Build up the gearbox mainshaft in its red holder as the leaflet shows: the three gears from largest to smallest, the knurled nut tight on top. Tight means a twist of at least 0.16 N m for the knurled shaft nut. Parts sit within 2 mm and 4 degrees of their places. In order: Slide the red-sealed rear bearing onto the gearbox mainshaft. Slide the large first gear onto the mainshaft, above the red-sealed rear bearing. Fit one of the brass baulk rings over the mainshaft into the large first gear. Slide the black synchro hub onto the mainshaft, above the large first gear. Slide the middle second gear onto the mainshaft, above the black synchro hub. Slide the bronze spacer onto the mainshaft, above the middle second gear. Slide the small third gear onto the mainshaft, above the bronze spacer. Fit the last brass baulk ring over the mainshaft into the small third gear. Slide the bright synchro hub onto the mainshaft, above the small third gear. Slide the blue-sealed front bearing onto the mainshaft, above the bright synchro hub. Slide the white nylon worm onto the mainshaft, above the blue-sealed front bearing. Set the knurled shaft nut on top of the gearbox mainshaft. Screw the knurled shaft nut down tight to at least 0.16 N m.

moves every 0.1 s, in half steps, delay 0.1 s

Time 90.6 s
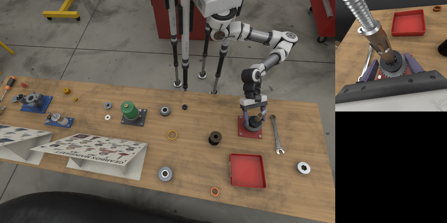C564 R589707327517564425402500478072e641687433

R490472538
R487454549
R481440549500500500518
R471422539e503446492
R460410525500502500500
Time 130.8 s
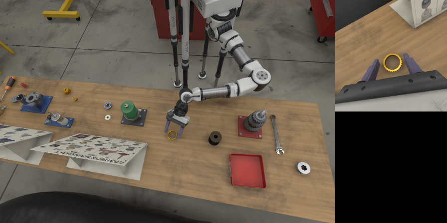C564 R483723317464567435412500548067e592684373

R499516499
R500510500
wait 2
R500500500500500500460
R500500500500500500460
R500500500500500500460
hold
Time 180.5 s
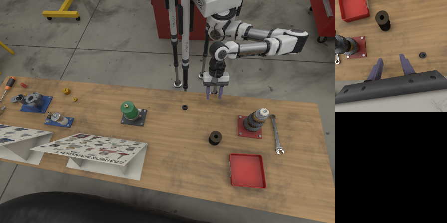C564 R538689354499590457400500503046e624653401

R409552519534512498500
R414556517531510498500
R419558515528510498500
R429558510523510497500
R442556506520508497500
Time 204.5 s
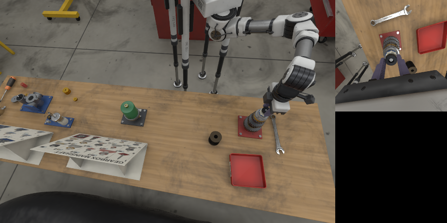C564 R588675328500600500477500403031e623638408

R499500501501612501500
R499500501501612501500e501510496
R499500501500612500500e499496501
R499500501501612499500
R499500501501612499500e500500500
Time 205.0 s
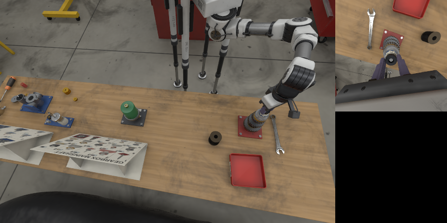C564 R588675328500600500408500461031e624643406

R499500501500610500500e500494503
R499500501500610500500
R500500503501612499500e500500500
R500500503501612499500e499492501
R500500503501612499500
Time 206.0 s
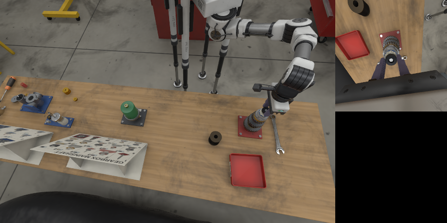C564 R588675328500600500523500597031e624643406

R500500500500612500500
R500500500501612499500e499502499
R500500500501610499500e497494500
R500500500501610499500
R500500500501608499500
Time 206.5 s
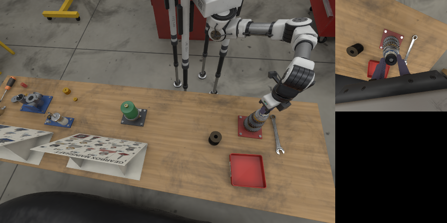C564 R588675328500600500595500530031e624643406

R499500501500586500500
R499500501500556500500
R499500501500528500500
hold
hold
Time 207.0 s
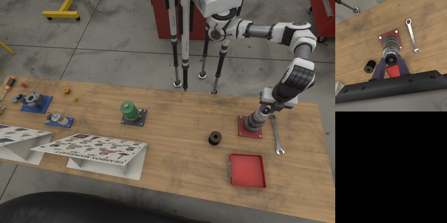C564 R588675328500600500596500473031e625647405

R499500501500500500510
hold
hold
hold
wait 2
R501500499500492500500
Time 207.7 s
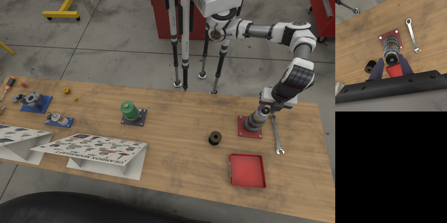C564 R588675329500600500596500473041e625647405

R501498499500452500500
R500498500500410500500
R500500500500392500500
R500502500500390500500e496474510
R500500500500388500500
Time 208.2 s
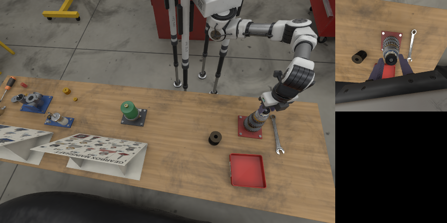C564 R588675328500600500598500518041e624644406

R500500500500388500500
R501500501499388501500
R500500500499388501500
R500500500500388500500
R500498500500390500500e494482506
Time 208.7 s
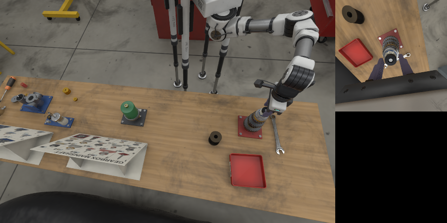C564 R588676329500600500524500597041e623636409

R501500499499390501500e499494504
R500500500499388501500e500496503
R500500500500388500500e501502499
R500500500500388500500
R500502500500388500500e501504499
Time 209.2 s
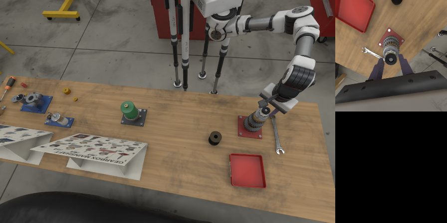C564 R588675328500600500428500569041e622634410

R500500500500390500500
R500500500500390500500e500504500
R500498500500388500500e501504501
R500500500500388500500e500498503
R500500500500388500500e501502501
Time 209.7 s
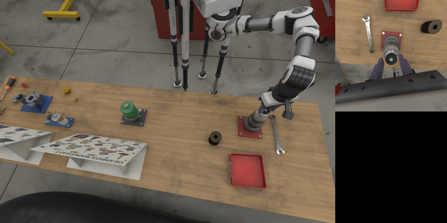C564 R588675328500600500404500473041e622634410

R500500500499388499500e503504500
R500500500500388500500e503506497
R500500500500390500500
R500500500500390500500e499498501
R500500500500388500500e500502500
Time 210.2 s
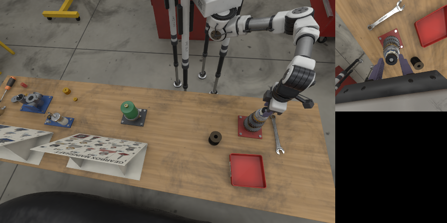C564 R588675328500600500476500403041e622634410

R500502500500392500500
R500500500500416500500
R500498500500444500500
R500500500500472500500
R500500500
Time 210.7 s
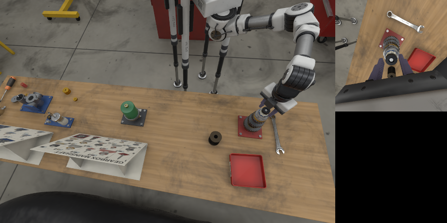C564 R588675328500600500553500415041e621631411

hold
R500498500500500500460
R500500500
hold
hold
hold
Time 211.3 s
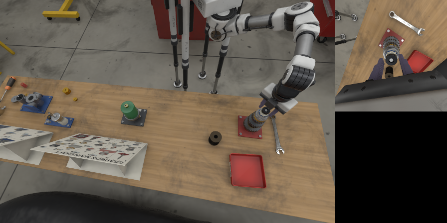C564 R588675328500600500559500420041e620630411

hold
hold
hold
R500500500500508500500
R500500500500546500500
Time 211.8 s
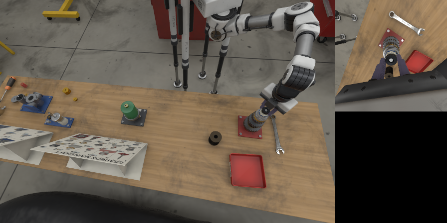C564 R588675328500600500559500419031e620630411

R500500500500588500500e513532490
R499500501500608500500
R499500501500612500500
R499500501500612500500
R499500501500612500500
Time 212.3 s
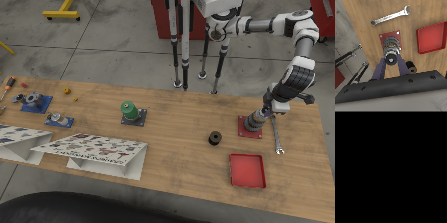C564 R588675328500600500478500403031e623637409

R499500501500612500500
R499500501501612501500
R499500501503612500500
R499500501501612499500e500502500
R499500501500612500500
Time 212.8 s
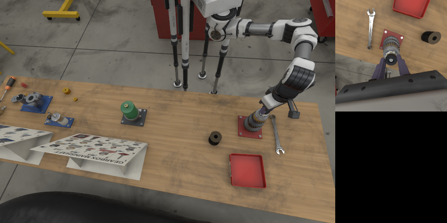C564 R588675328500600500404500471031e624643406

R499500501500612500500
R500500503501612499500e499494501
R500500503501612499500
R500500503501610499500e500504497
R500500503501610499500e499490504
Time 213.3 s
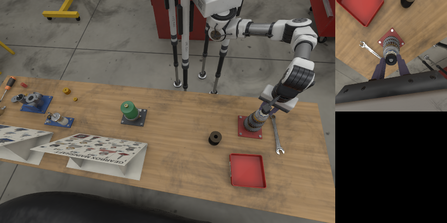C564 R588676328500600500427500568031e624644406

R500500503501612499500
R500500503501612499500
R500500503500612500500e500494503
R499500501501612501500
R500500500501612499500e500504497
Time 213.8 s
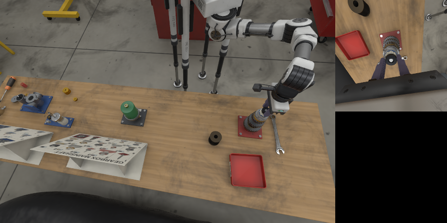C564 R588676328500600499512501599031e624644406

R500500500501612499500e499492504
R500500500501612499500
R500500500501612499500e499508493
R500500500501610499500
R500500500500606500500e499494501
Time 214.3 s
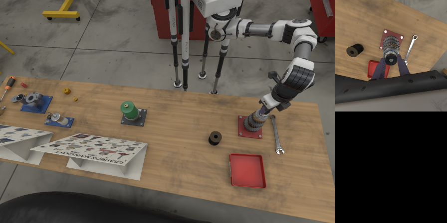C564 R588676328500600500596500529031e624644406

R500500500500584500500
R500500500501556499500
R499500501501528499500
R499500501500510500500
hold
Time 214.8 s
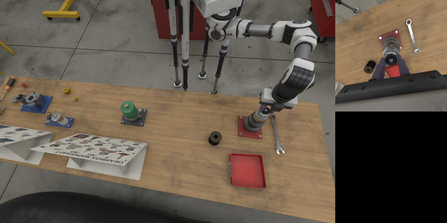C564 R588676328500600500596500474031e624645405

hold
R499500501500500500510
hold
hold
hold
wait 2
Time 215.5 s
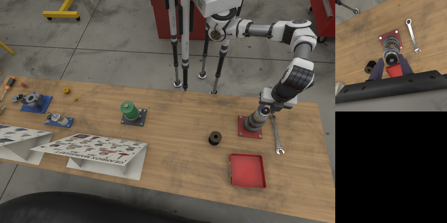C564 R588676329500600500596500473041e624645405

R501500499500490500500
R501500499500452500500e497482506
R500500500500412500500
R500498500500392500500
R500500500500388500500
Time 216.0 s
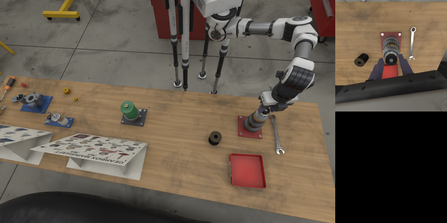C564 R588676328500600500598500517041e624642407

R501500501500388500500
R500500500499390501500
R501500499499388501500
R500500500500388500500e496484507
R500500500500388500500e499494501
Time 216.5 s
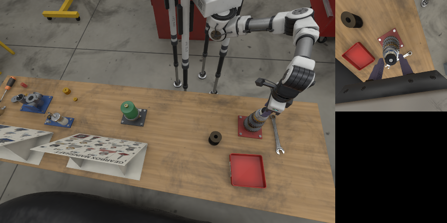C564 R588676328500600500534500594041e622635409

R500500500500390500500e499496501
R500500500500390500500e501504499
R500500500500388500500
R500500500500388500500e501504499
R500498500500388500500
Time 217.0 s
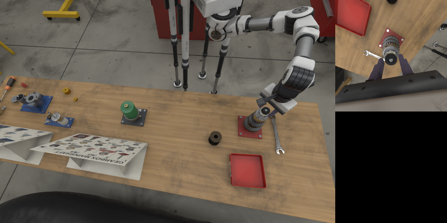C564 R588676328500600500436500577041e622634409

R500500500499388501500e501504501
R500500500499388499500e501504501
R500502500500390500500e500500500
R500500500500390500500e501502499
R500500500500388500500
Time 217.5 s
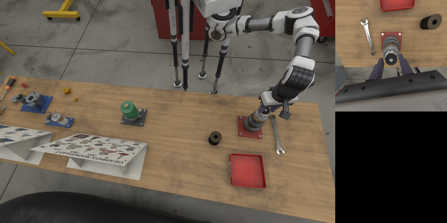C564 R588676328500600500400500493041e622634409

R500500500500388500500e501502501
R500498500500388500500e501502501
R500502500500388500500e501504499
R500500500500388500500e500502500
R499500501500390500500e499498501
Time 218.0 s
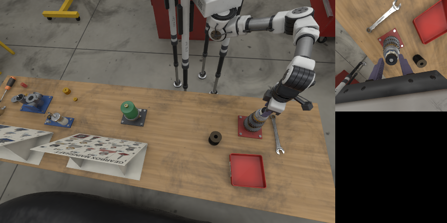C564 R588676328500600500466500406041e622634409

R500498500500390500500e500502500
R500500500500392500500
R500502500500416500500
R500500500500444500500e499490504
R500498500500472500500
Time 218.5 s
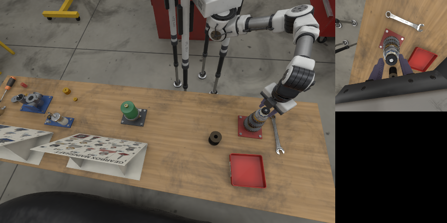C564 R588676329500600500553500415041e621633410

hold
hold
R500500500500500500460
hold
hold
hold
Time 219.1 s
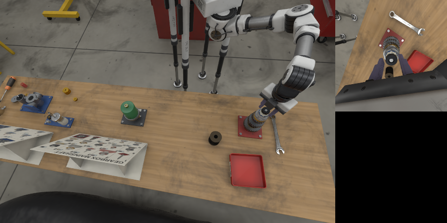C564 R588676328500600500559500420033e621632410

hold
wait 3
R500500500500548500500
R499500501500594500500
R499500501500610500500
R499500501500612500500
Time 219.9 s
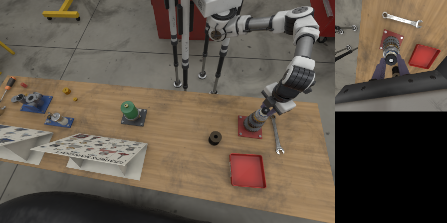C564 R588676328500600500538500408030e622635409

R499500501500612500500
R499500501500612500500
R499500501500612500500
R497500503500612500500
R497500503501612501500e501512496
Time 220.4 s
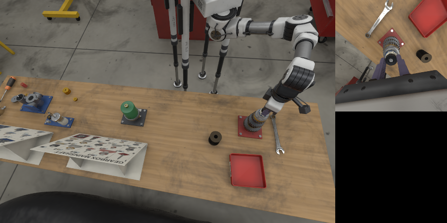C564 R588676328500600500432500427030e624641407

R497500503503612500500e499502499
R497500503501612499500
R500500503500612500500e501500501
R500500503503612500500e500494503
R500500503501612499500
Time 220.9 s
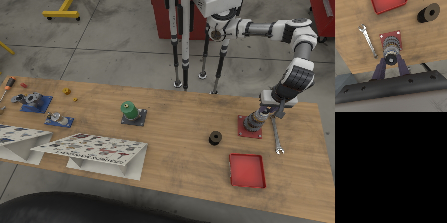C564 R588676328500600499403500523030e624643406

R500500503501612499500e500500500
R500500503501610499500e497494500
R500500503501610499500
R500500503500612500500e500500500
R500500503500612500500e500490506
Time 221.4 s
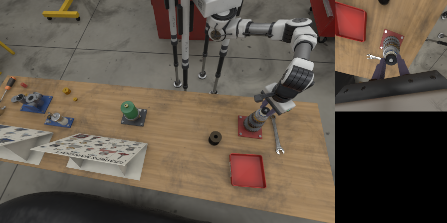C564 R588676328500600500470500595030e624644406

R501500501501610499500
R501500501501606499500e500508494
R500500500501598499500e499494501
R500500500501588499500
R500500500501578499500
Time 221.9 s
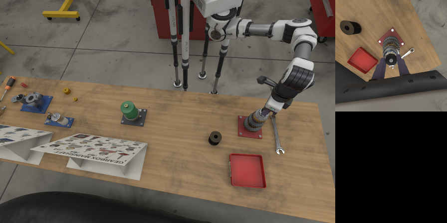C564 R588676328500600500558500582030e624643406

R500500500500568500500
R500500500500560500500e499494501
R500500500500550500500e497478508
R500500500500540500500
R500500500500524500500
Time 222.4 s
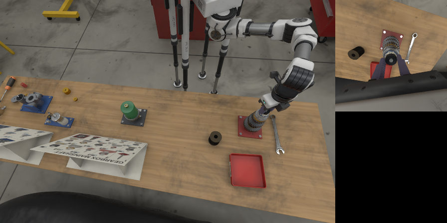C564 R588676328500600500596500527032e624643406

hold
hold
R500500500500520500500
R500500500500536500500
R500500500500542500500
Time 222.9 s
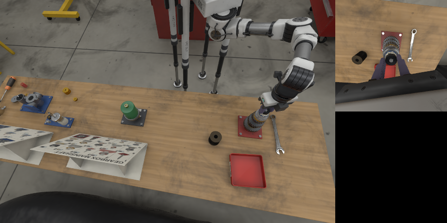C564 R588676328500600500599500512031e624643406

R499500501500542500500
R499500501500536500500
R500500500500494500500
hold
hold
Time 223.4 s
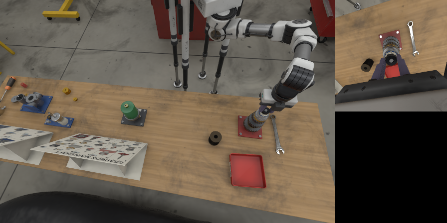C564 R588676328500600500599500488031e625645406

hold
hold
R500500500500510500500
R500500500500520500500
R500500500500518500500
hold
